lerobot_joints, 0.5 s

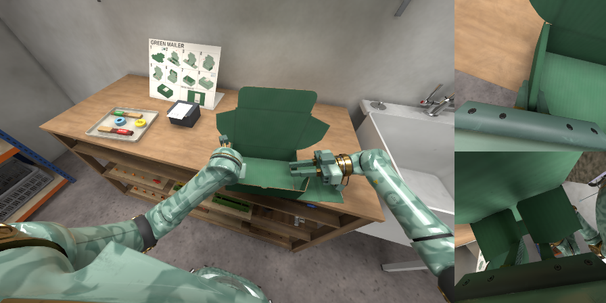R joints 48 33 -40 77 145 -94 133, 504 -110 868, -17 93 -32, -98 -13 14, 28. L joints 26 8 -39 121 46 -139 98, 461 107 824, 50 9 -86, 16 -99 -2, 9. Torso joints 266. Base. Head 17 50. Camera 165 23 1297, 62 19 -76, 29 -96 0
{"right_j1.pos": 48.1, "right_j2.pos": 33.4, "right_j3.pos": -39.6, "right_j4.pos": 76.8, "right_j5.pos": 145.0, "right_j6.pos": -94.0, "right_j7.pos": 133.3, "right_grip.pos": 26, "left_j1.pos": 25.9, "left_j2.pos": 7.6, "left_j3.pos": -38.6, "left_j4.pos": 121.2, "left_j5.pos": 45.7, "left_j6.pos": -139.3, "left_j7.pos": 97.8, "left_grip.pos": 9, "t1.pos": 266.4, "forward.pos": 0.0, "left.pos": 0.0, "turn_left.pos": 0.0, "pan.pos": 16.9, "tilt.pos": 50.0}

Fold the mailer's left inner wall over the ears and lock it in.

{"right_j1.pos": 48.5, "right_j2.pos": 38.3, "right_j3.pos": -43.5, "right_j4.pos": 82.9, "right_j5.pos": 151.2, "right_j6.pos": -95.7, "right_j7.pos": 145.2, "right_grip.pos": 74, "left_j1.pos": 26.6, "left_j2.pos": 11.2, "left_j3.pos": -42.2, "left_j4.pos": 120.1, "left_j5.pos": 42.2, "left_j6.pos": -133.0, "left_j7.pos": 97.6, "left_grip.pos": 7, "t1.pos": 264.8, "forward.pos": 0.0, "left.pos": 0.0, "turn_left.pos": 0.0, "pan.pos": 16.9, "tilt.pos": 50.0}
